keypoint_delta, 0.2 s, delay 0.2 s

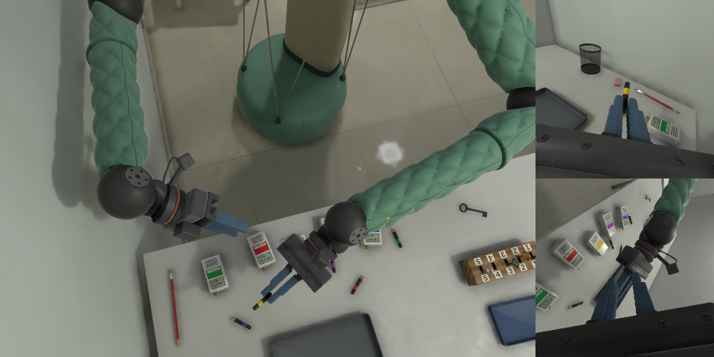R -57 685 135, 79 59 -16, 61 -79 8, 22. L 7 778 19, -72 29 -63, -65 4 76, 8. Camera 923, 0 95 32, 100 0 0

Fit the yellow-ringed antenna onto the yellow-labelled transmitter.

R501499497 L524482501464463555443461560
